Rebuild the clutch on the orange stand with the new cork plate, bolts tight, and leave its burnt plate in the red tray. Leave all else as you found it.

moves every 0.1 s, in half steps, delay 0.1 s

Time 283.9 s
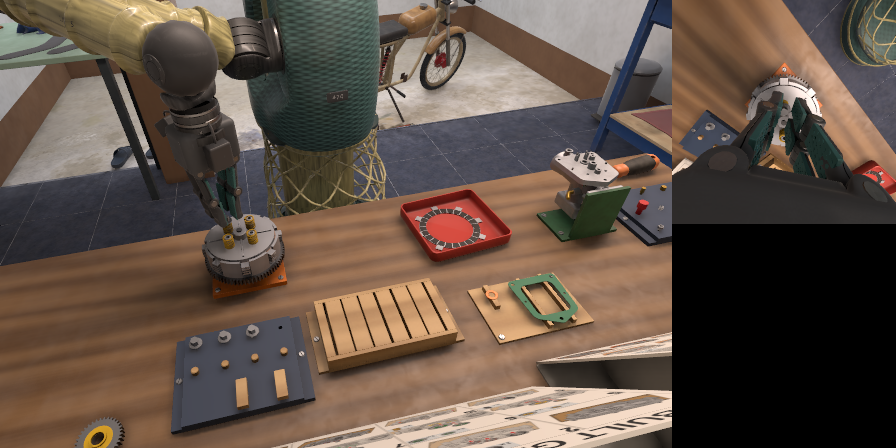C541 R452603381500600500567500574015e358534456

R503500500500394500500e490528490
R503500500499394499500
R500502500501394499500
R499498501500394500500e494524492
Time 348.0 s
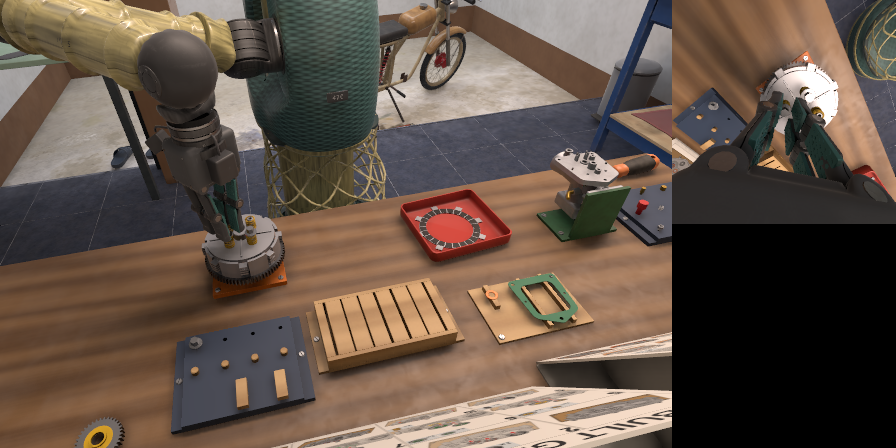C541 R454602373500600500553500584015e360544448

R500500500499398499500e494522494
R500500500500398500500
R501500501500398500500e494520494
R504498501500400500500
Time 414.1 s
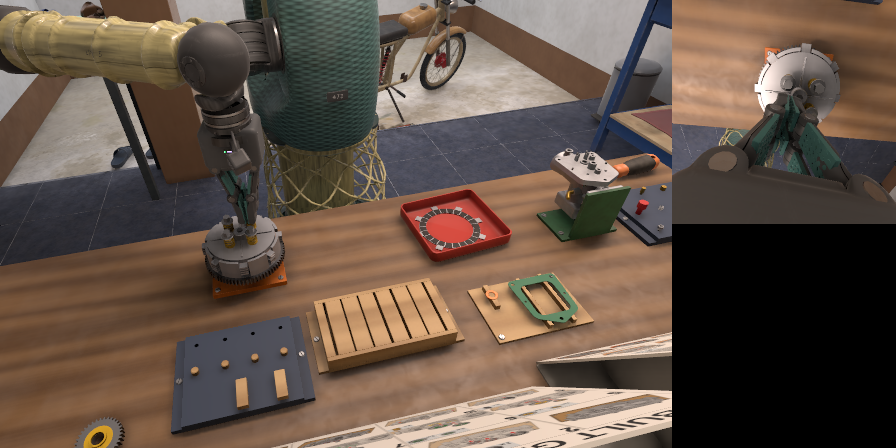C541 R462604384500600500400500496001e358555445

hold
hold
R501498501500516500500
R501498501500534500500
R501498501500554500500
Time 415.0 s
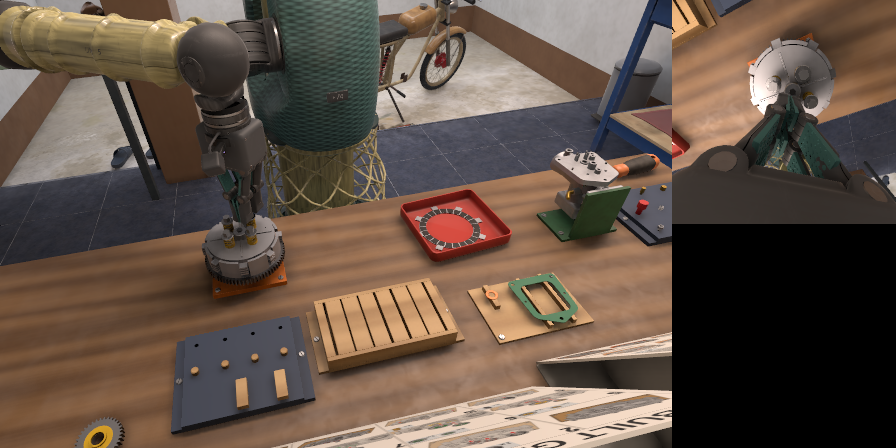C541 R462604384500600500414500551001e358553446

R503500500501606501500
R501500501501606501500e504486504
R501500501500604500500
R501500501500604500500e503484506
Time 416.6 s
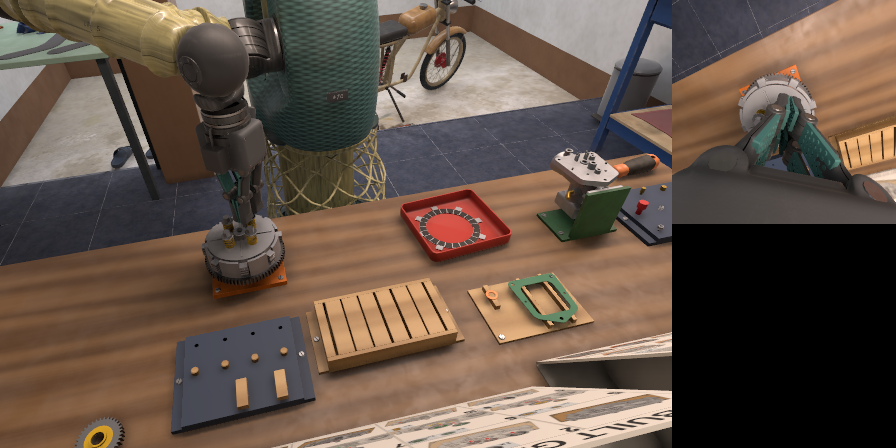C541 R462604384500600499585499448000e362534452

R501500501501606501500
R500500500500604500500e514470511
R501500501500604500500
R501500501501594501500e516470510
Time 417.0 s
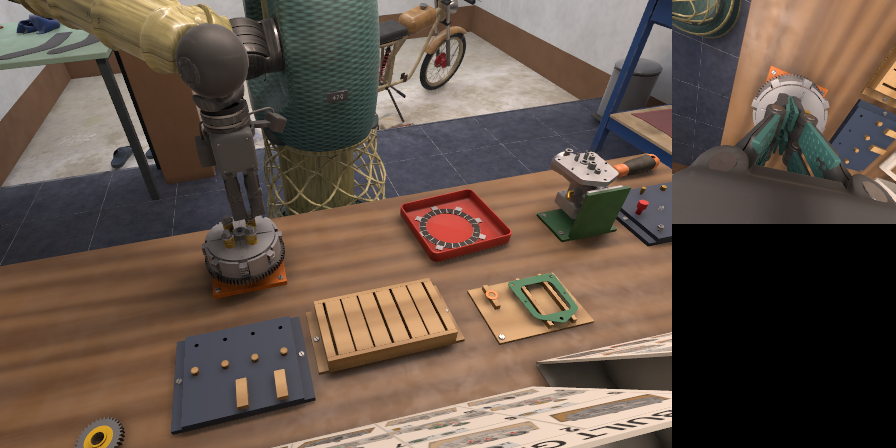C541 R461604384500600500522500403000e365528455

R501500501501580501500
R500500500501560501500e513480507
R500500500499544501500
R500498500499524501500e513480507
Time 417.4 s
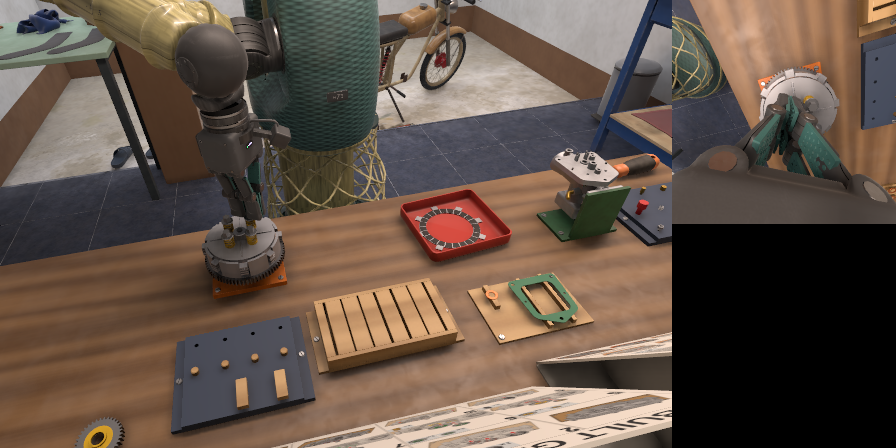C541 R461604384501600500463500407000e368522457

R501500501501508501510
R501500501501500501509
hold
R500498500
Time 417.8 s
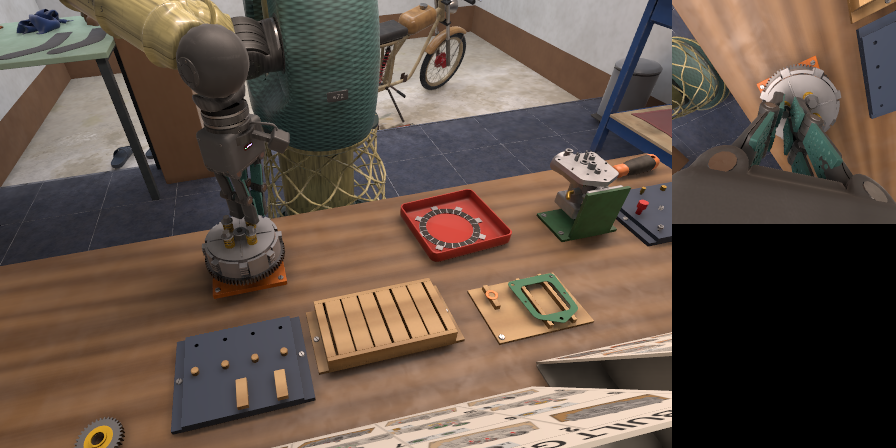C541 R461604384500600500453500412015e370519458

R501496501500494500500
R501492501500468500500
R500488500500436500500e484522493
R500492500499412499500e480534489
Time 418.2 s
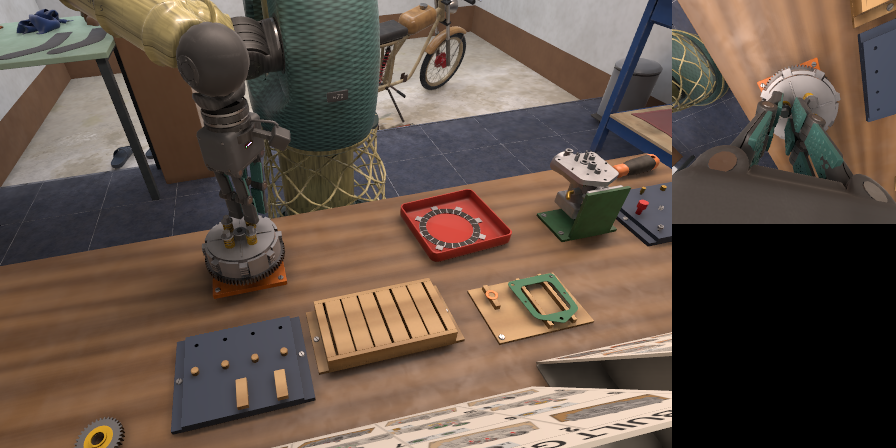C541 R462604384500600500463500407015e370520458

R501498499499398499500e480538486
R501498501500394500500
R501498501500394500500e484534484
R501500501500394500500
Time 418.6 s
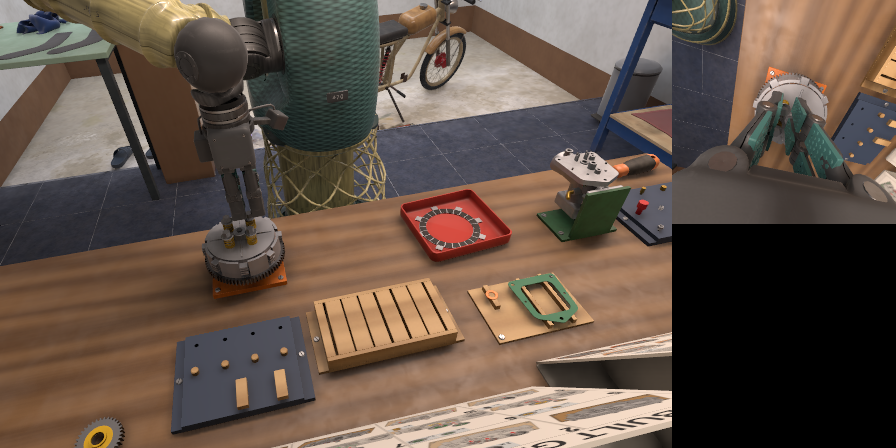C541 R461603384500600500533500406015e366527455

R499502499500394500500e487534487
R501500499500394500500
R503498500499394499500e489530489
R501498501499394499500
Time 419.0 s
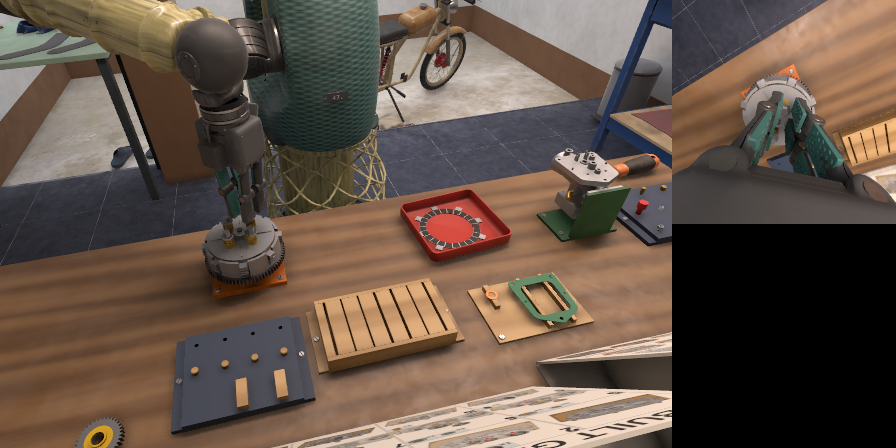C541 R461603383500600500591500459015e363534452

R501500501500392500500e490528490
R501500501500394500500
R501500501500394500500e492528491
R500500500500394500500
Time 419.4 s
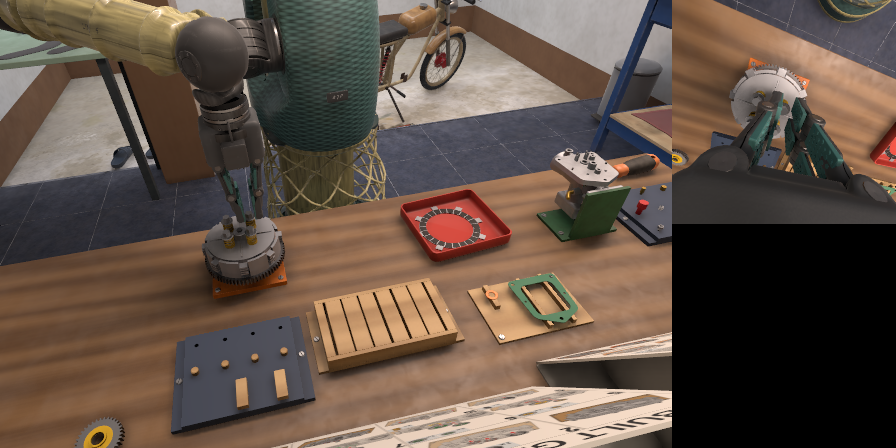C541 R462602384500600500593500537015e361540450

R500500500499394499500e494524492
R503500500499396499500
R501500501500398500500e494522492
R501500501500398500500
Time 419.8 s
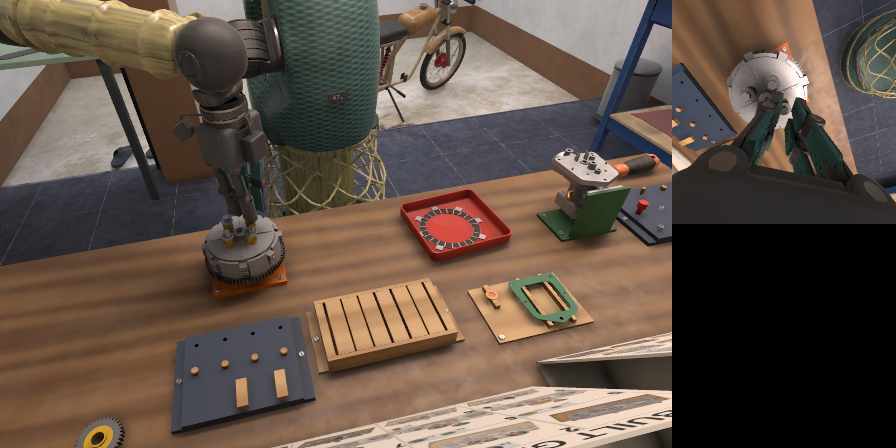C541 R462603384500600500538500592015e359545448

R500500500500398500500e496520493
R500500500499398499500
R501498501499400499500e497518494
R501500501500398500500
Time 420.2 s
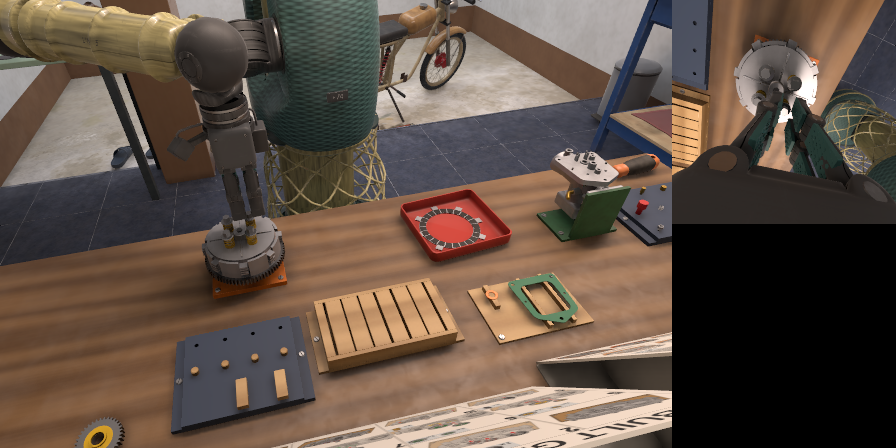C541 R462603383500600500464500593015e359549447

R503500500500398500500e499518493
R503500500500398500500
R500504500499404499500
R501510501499412499500e496520496
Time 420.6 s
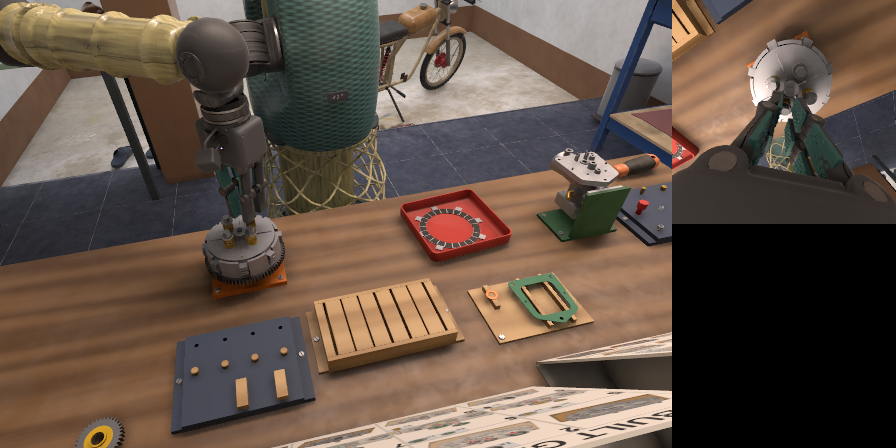C541 R462603383500600500409500541015e358552445

R501512501500436500500e497520494
R500508500500470500500
R500500500500494500485
hold
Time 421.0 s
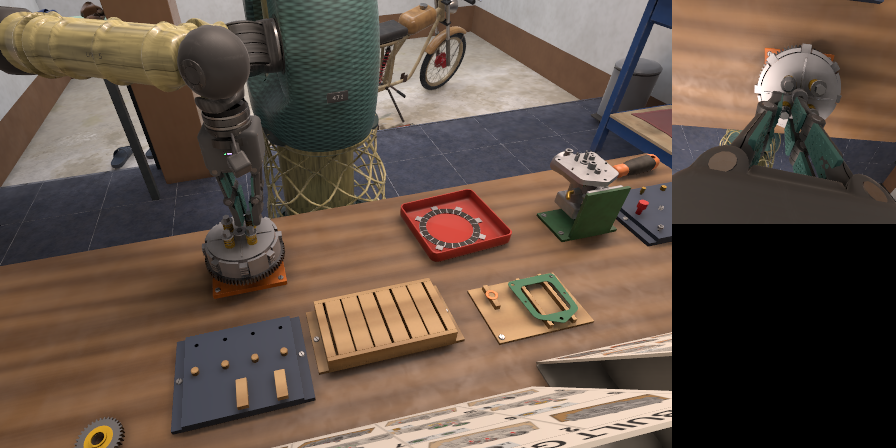C541 R462605383500600500400500496015e358555445

hold
hold
hold
hold
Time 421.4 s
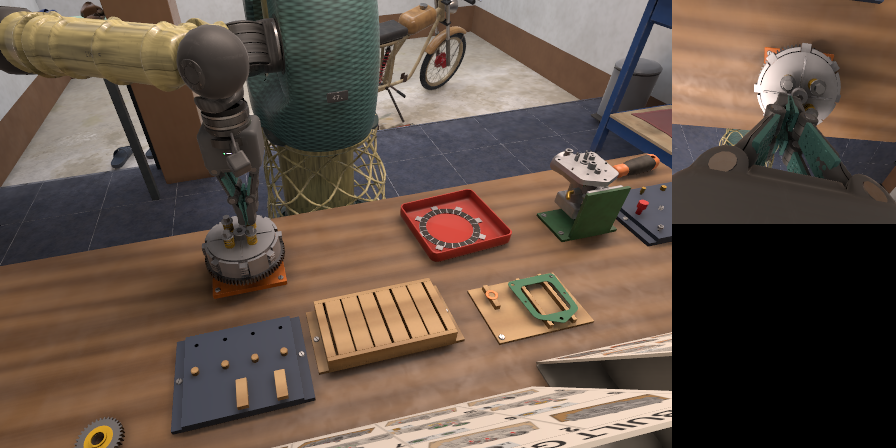C541 R462605383500600500400500496001e358555445

hold
R501500501500516500500
R501500501500534500500
R503500500500554500500
R503500500500572500500e501492501
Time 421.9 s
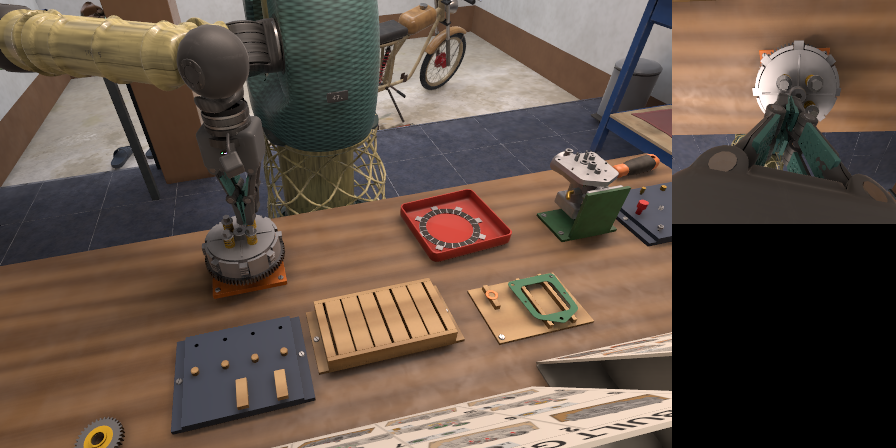C541 R462605384500600500401500514001e358555445

R501500501500588500500
R501500501500600500500e501488504
R501500501501604501500
R503500500501604501500e504484504
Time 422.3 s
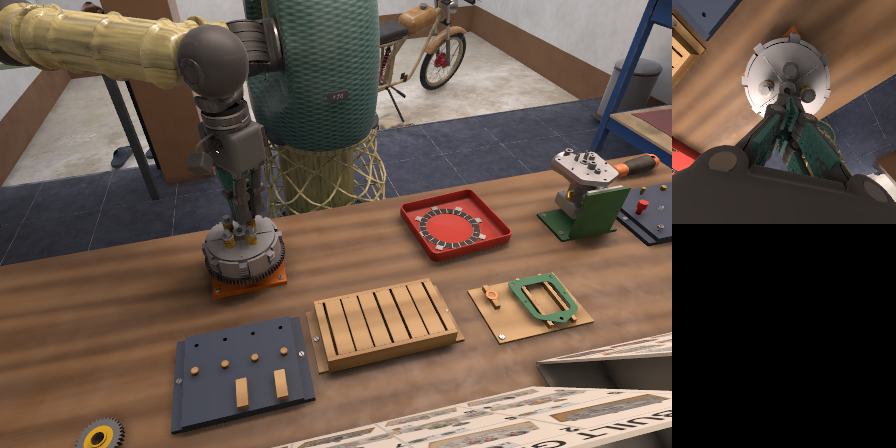C541 R462605384500600500432500573001e358552446

R503500500500604500500
R501500501500606500500e503484506
R501500501501606501500
R501500501501604501500e507480504
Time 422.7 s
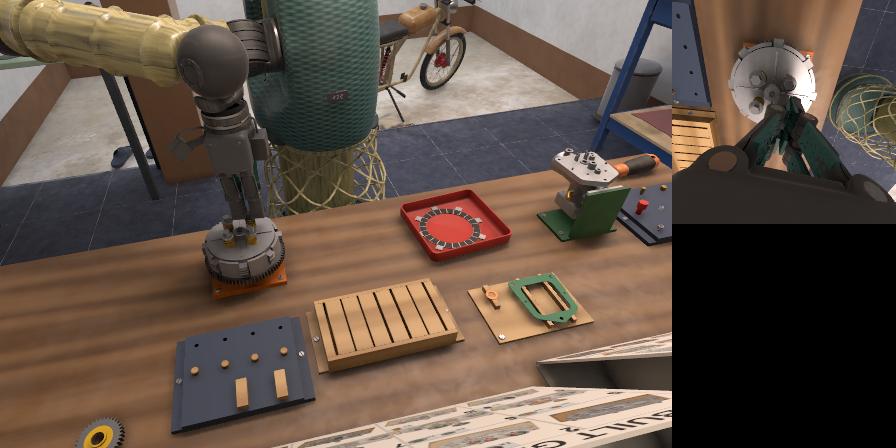C541 R462605384501600500504500600001e359548447

R501500501501604501500
R501500501500604500500e506482506
R501500501500606500500
R501500501501606501500e506480506
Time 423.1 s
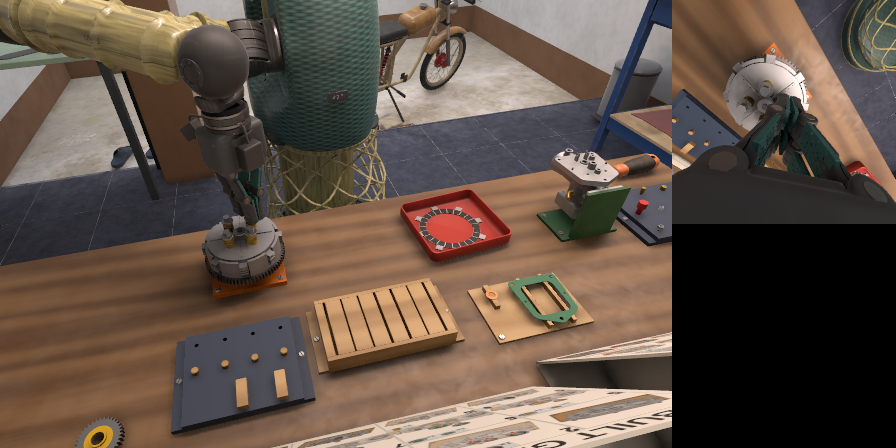C541 R462605384500600500574500567000e360544449

R501500501501604501500
R501500501501604501500e508478506
R501500501501606501500
R501500501501606501500e508476509
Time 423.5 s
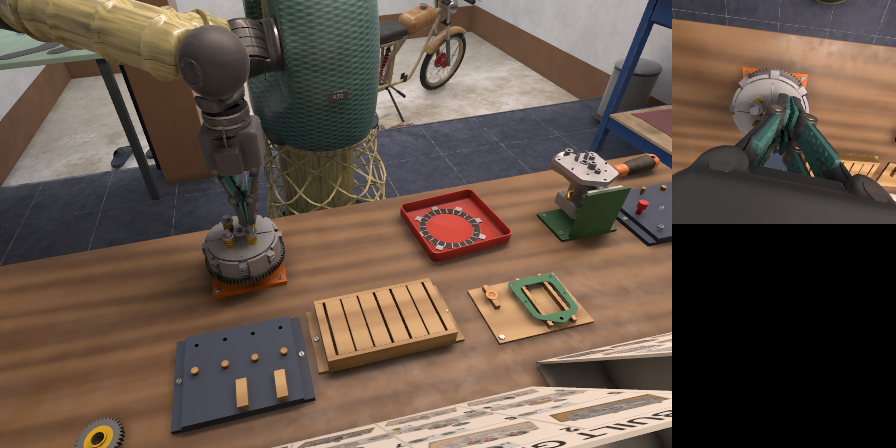C541 R462605384500600499600500494000e361539450

R501500501500604500500
R501500501500604500500e510474510
R501500501500604500500
R501500501503606500500e513472510
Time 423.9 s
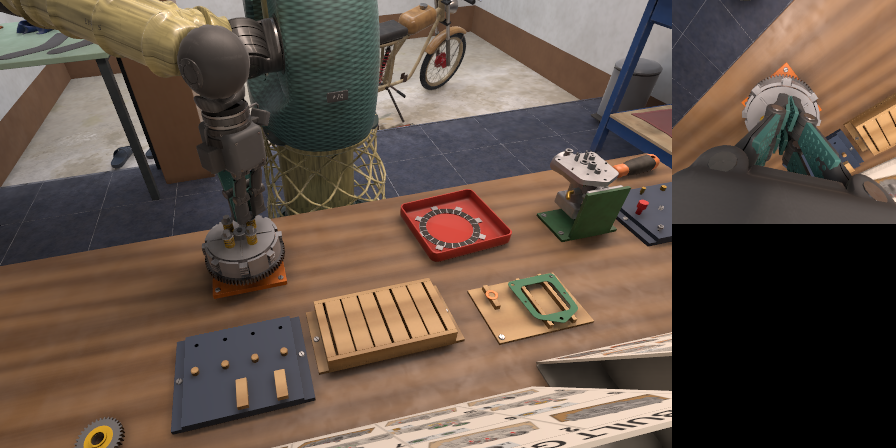C541 R462605384500600499566500425000e363533452

R500500500503606500500
R501500501500604500500e517468511
R501500501499594501500
R501500501501580501500e516474510
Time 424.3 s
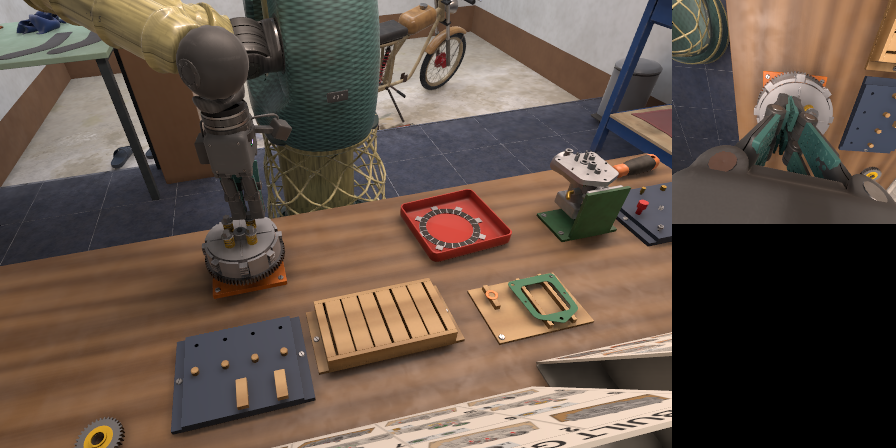C541 R461605384500600500494500400000e366526455

R500500500501562501500
R500500500500542500500
R500500500500522500500e513480507
R500500500501508501510
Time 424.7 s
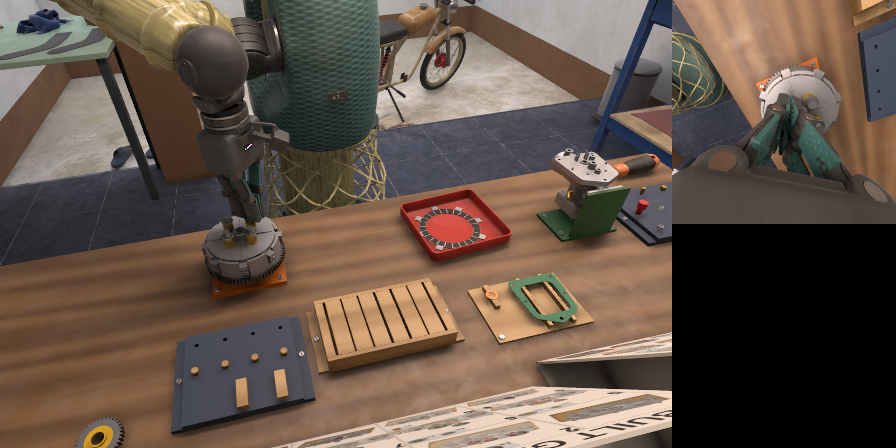C541 R461605384501600500455500411000e369521457

R501500501500502503509
R500500500499500501500
hold
R501498501500494500500
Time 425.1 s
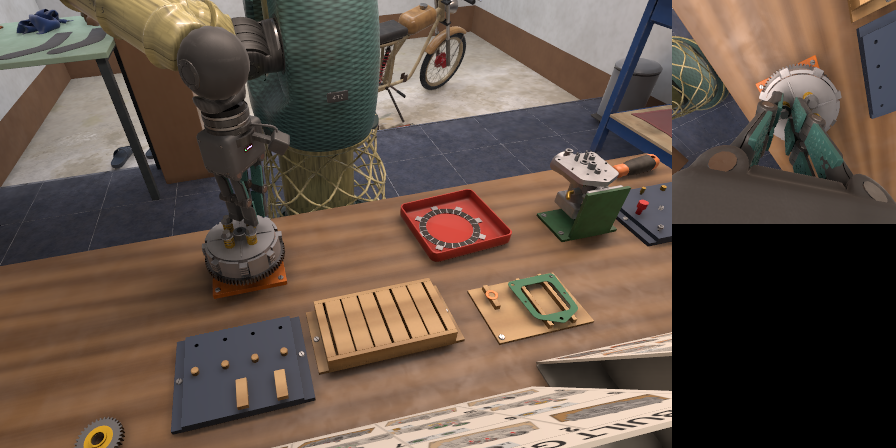C541 R461605384500600500453500412015e370519458

R501490501500466500500e490512496
R501484501500434500500e483524491
R500490500500412500500e480532489
R501496499500400500500e480536486
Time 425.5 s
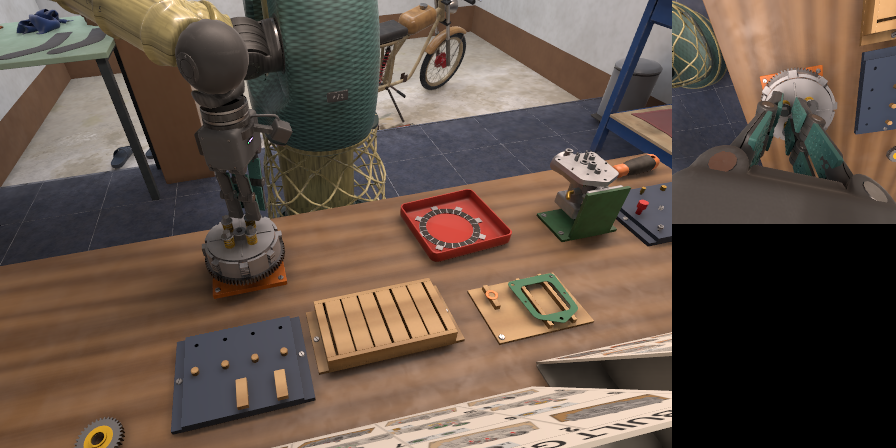C541 R461603384500600500485500401015e368522457

R503500500500394500500
R501500501499394499500e484534487
R501500501499394499500
R500500500500394500500e486534486
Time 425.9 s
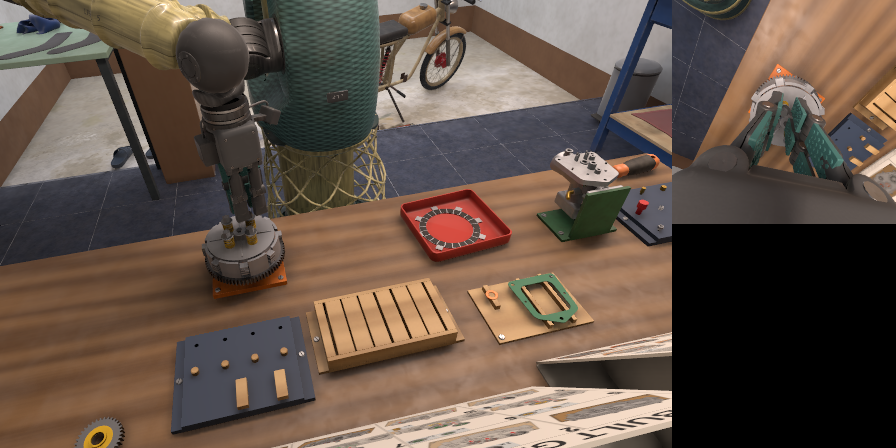C541 R462603384500600500560500420015e365529454

R500500500500392500500
R501500499500394500500e489530489
R501500501500394500500
R501500501500394500500e493526490
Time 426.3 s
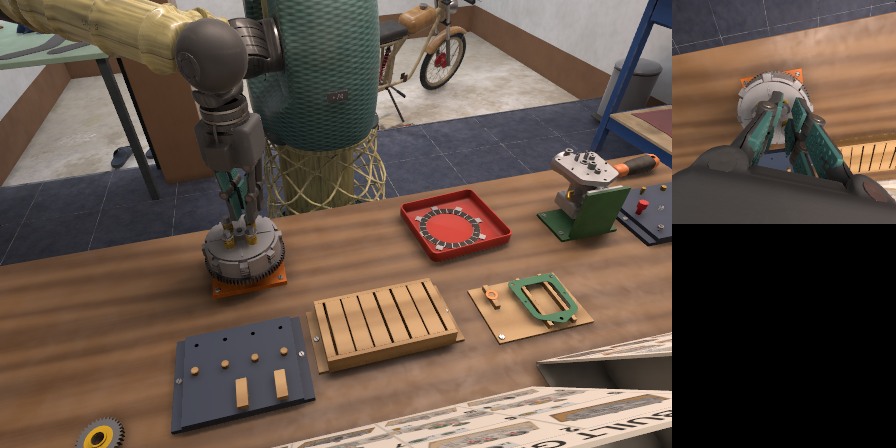C541 R462603384500600500599500487015e362536451

R501498501500394500500
R500500500499394499500e492526491
R501500501499392499500
R501500501500394500500e494524492
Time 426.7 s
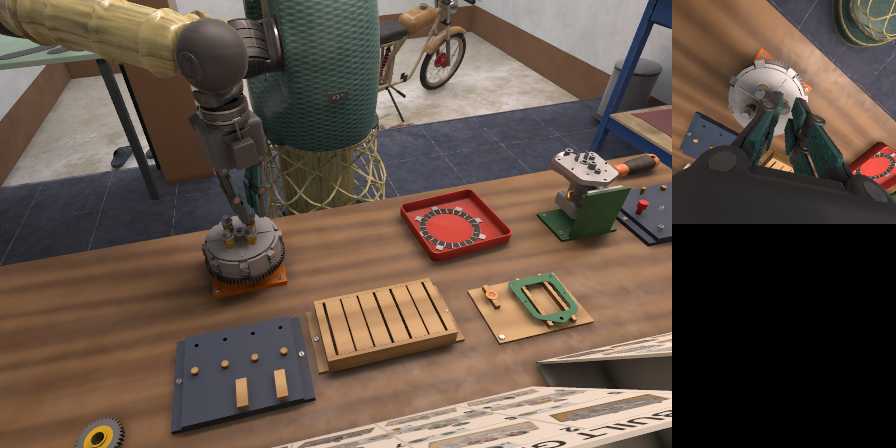C541 R462603384500600500578500563015e360541450

R503498500500396500500
R501500499500396500500e494522492
R500500500499398499500
R501500501499400499500e494522494
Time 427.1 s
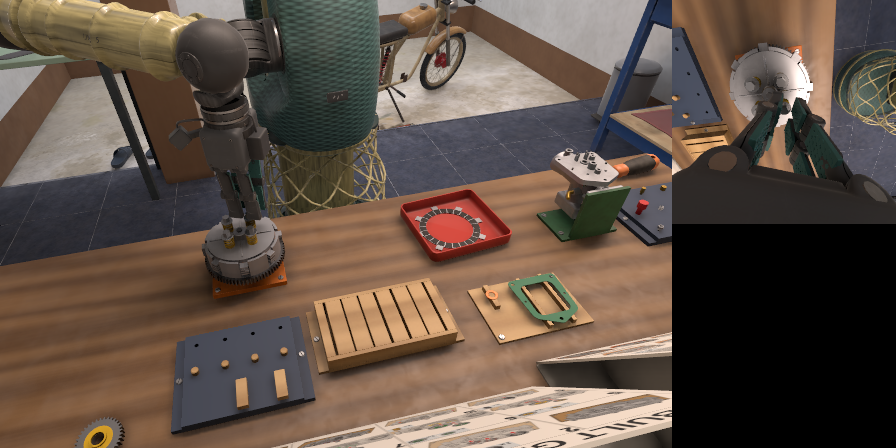C541 R462603383500600500510500600015e359546448

R501500501500400500500
R501498501500398500500e499518493
R501498501500398500500
R501500501499398499500e497518494
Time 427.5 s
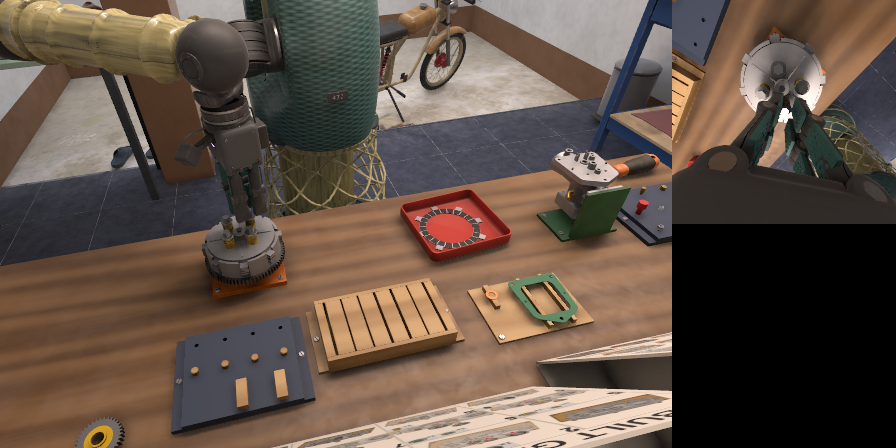C541 R462603384500600500438500579015e359550446

R500500500499398499500
R500504500500404500500e497518494
R501512501500412500500
R503516500500438500500
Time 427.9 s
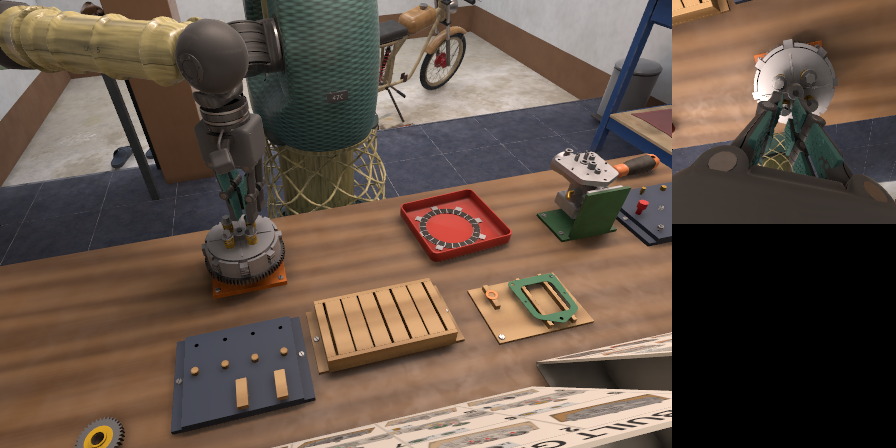C541 R462603384500600500401500517015e358553445

R500508500500470500500
R501500501499492499485
R501498501
hold
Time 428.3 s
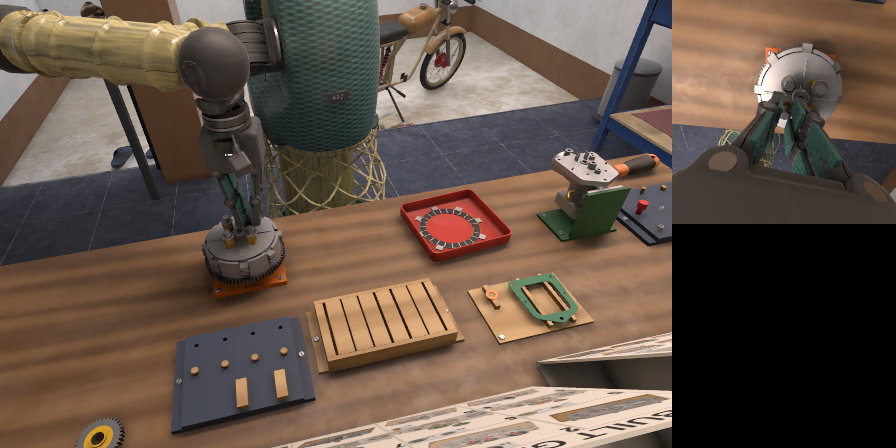C541 R462605384501600500400501495007e358555445

hold
hold
hold
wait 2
R503498500500516500500e501500499
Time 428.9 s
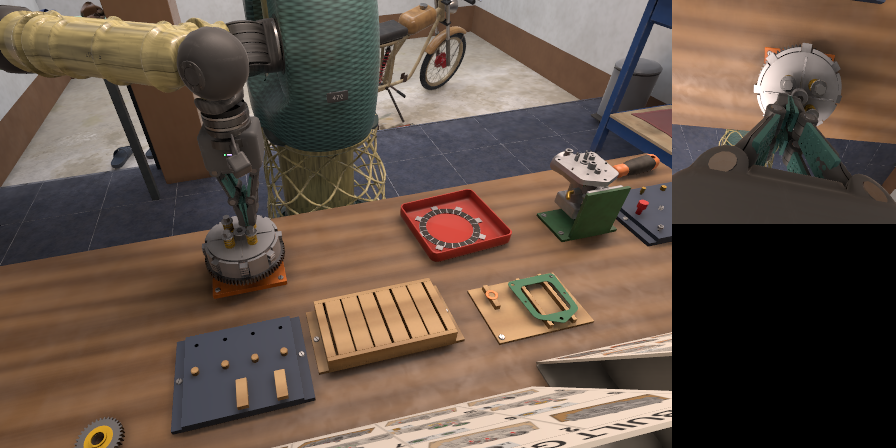C541 R462605384501600500400501496001e358555445

R503498500500534500500
R503498500500554500500e501494501
R501498501500570500500
R501498501501586501500e503488503
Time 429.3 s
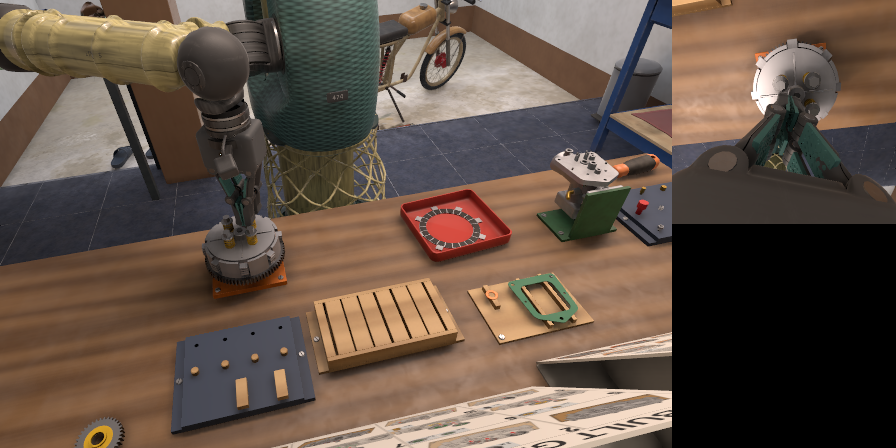C541 R462605383500600500403500526001e358554445

R501498501501598501500
R503498500500602500500e504484504
R503498500500604500500
R501498501500604500500e504484504
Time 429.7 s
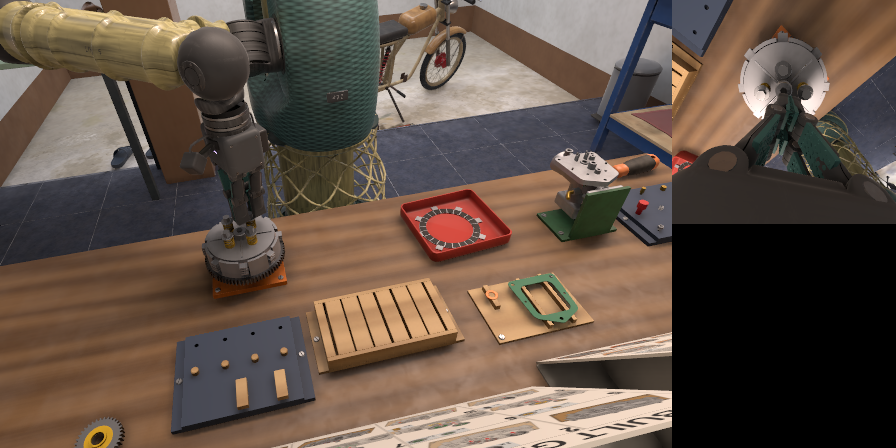C541 R462605383500600500445500584001e358551446

R501498501501602501500
R501498501501602501500e504484504
R501498501500602500500
R501498501500602500500e503484506
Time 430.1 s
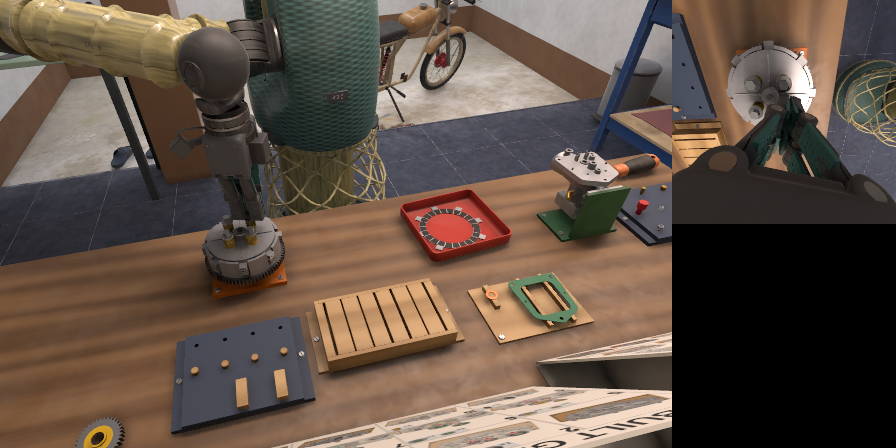C541 R462605383500600500520500598000e359547447

R501498501501602501500
R501498501501604501500e508478506
R501498501500602500500
R501498501500602500500e507478507
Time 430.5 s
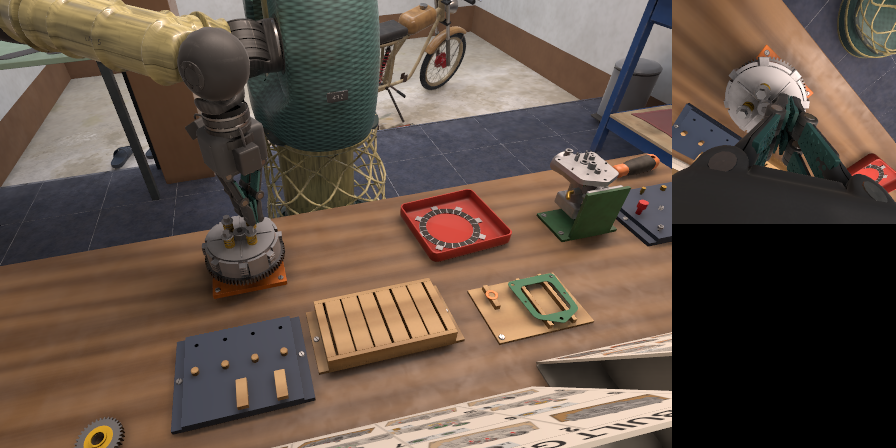C541 R462605383500600500582500557000e360543449

R501498501501604501500
R501498501501602501500e508478506
R501498501501604501500
R501498501500606500500e508476509
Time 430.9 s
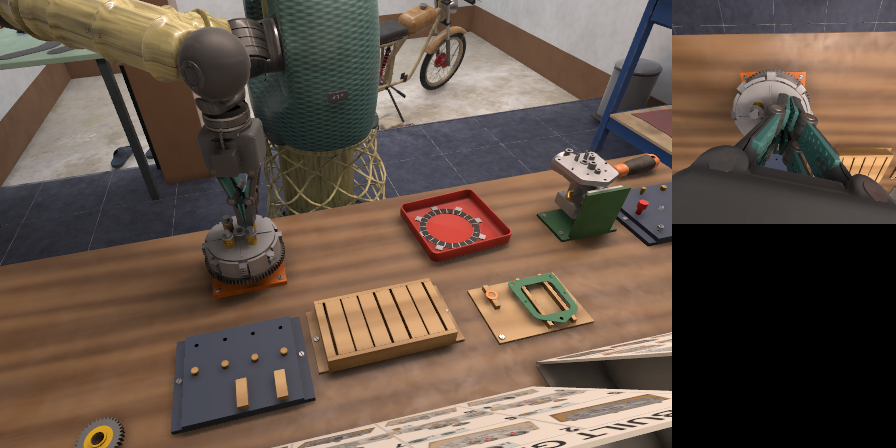C541 R462605383500600500599500483000e361538451

R501498501500600500500
R501498501500588500500e508478509
R501498501500570500500
R501498501500552500500
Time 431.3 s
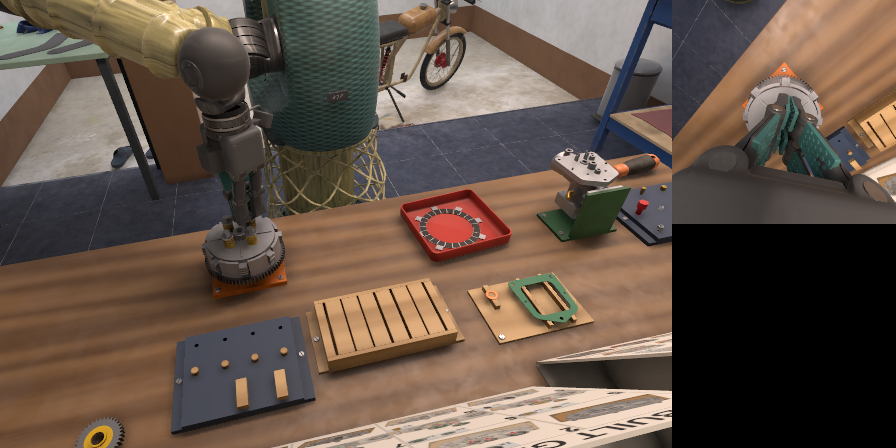C541 R462605384500600499564500423000e363533452

R501498501500534500500
hold
hold
hold
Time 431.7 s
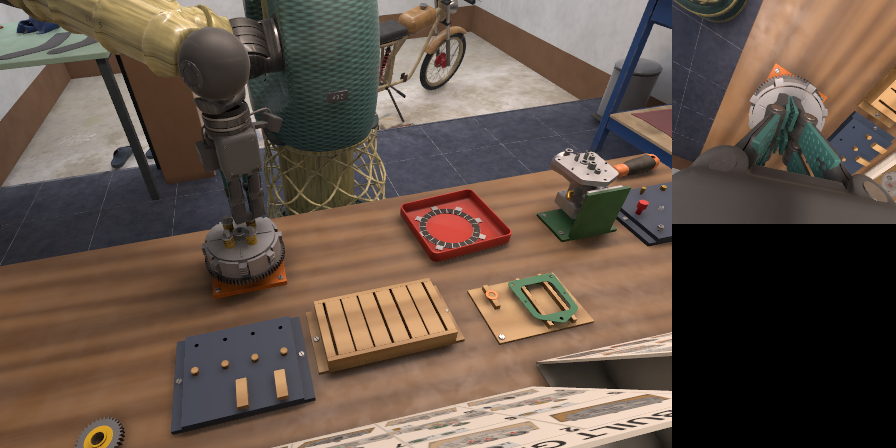C541 R462605384500600499547499412000e364530454

R501498501501512499500
R501498501501524499500e501500499
R501498501501536501500
R501498501500544500500
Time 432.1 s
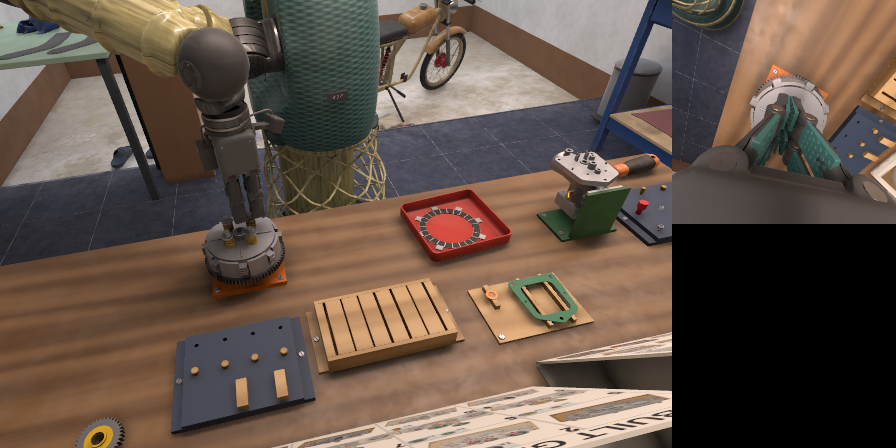C541 R461605383500600500537500407000e365530454

R501498501500540500500e504490504
R501498501500530500500
R501498501500516500500
hold
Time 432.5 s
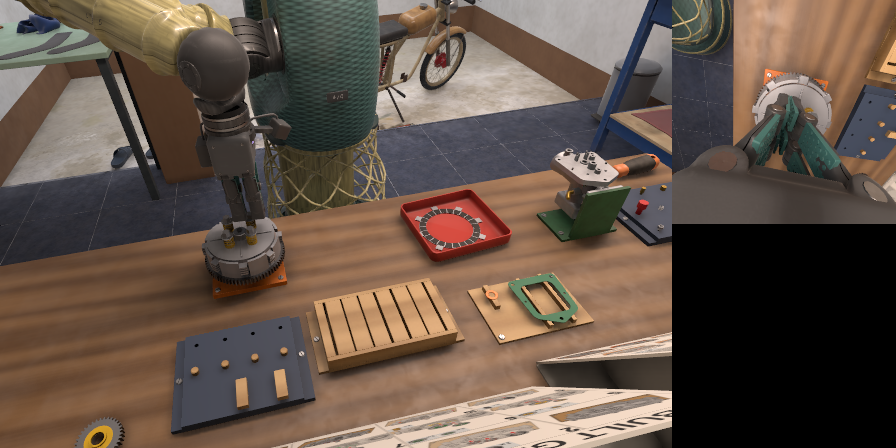C541 R461605383500600500511500401000e366527454

hold
R501498501500512500500
R501498501500524500500
R501498501500528500500
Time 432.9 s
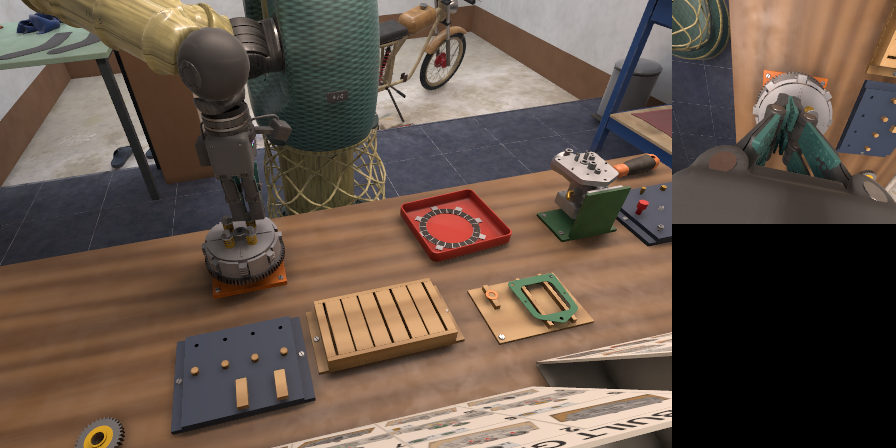C541 R461605383500600500505500400000e366527455

R501498501500526500500e504494501
R501498501500516500500
hold
hold
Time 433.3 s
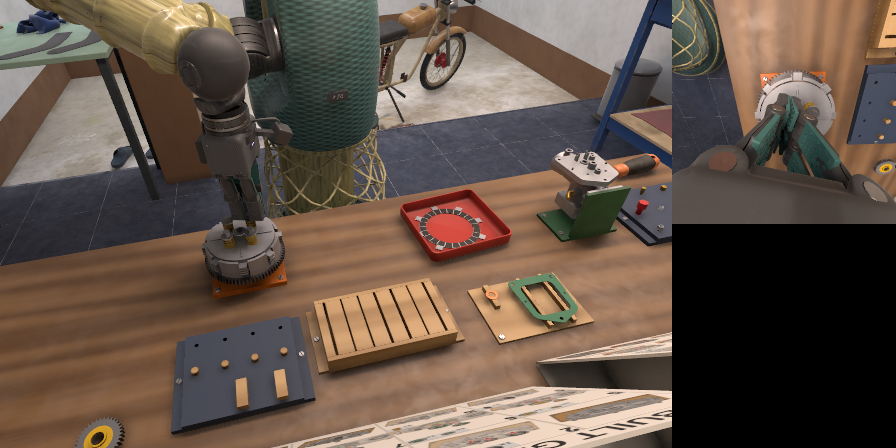C541 R461605383500600500490500400000e367525455

R501498501500502500512
hold
hold
hold
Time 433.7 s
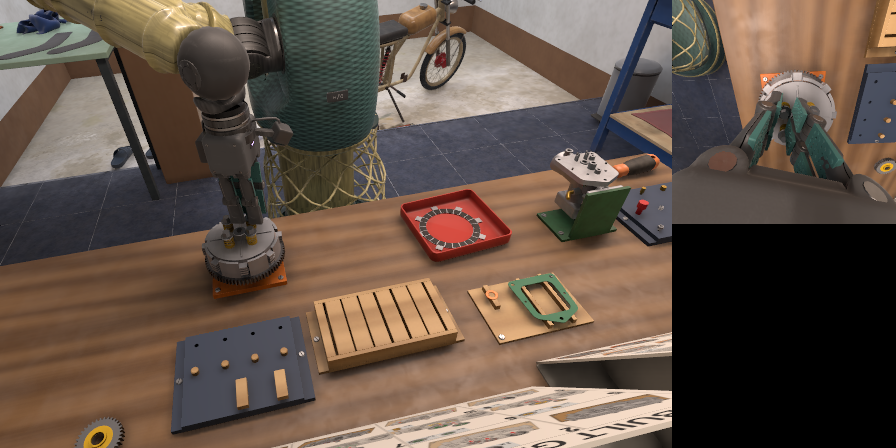C541 R462605384500600500490500401018e367525455

R500498500
R500484500
R500468500500494500500
R497462500500466500500e492504503
